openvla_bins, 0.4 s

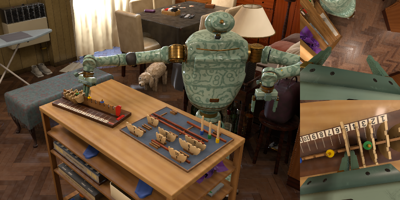R -401 -29 2064, -15 96 23, -83 -25 50, 6. L 639 54 1865, 1 88 47, 100 0 -1, 110. Base. Camera 1016, -1 -88 -47

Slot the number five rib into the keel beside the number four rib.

129 139 134 128 128 128 1 128 128 128 128 128 128 255 128 128 128
